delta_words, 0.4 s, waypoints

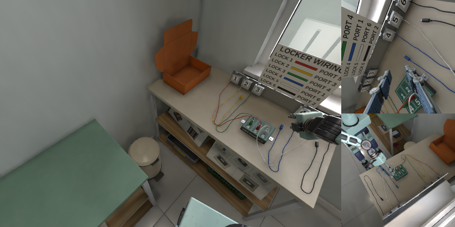R 566 598 425, 33 72 61, 17 59 -79, 38. Base. Camera 1538, 0 78 62, 100 0 0

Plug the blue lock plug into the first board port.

R right 30 down 40 away 40 tipnear 15 ccw 23 tipright 26 open 19 B500500500
